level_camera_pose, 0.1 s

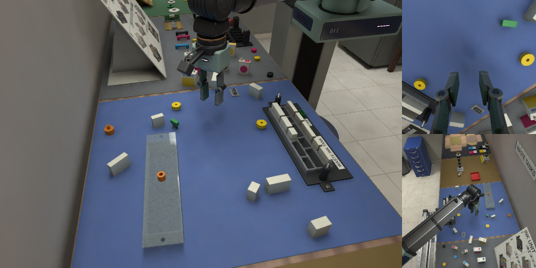R 17 394 586, 1 100 0, -83 1 56, 30. Base. Camera 480, -2 66 75, 100 2 0
R504599397501600500417501556030 B500500500

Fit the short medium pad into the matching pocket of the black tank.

R484599395500600500437500578030
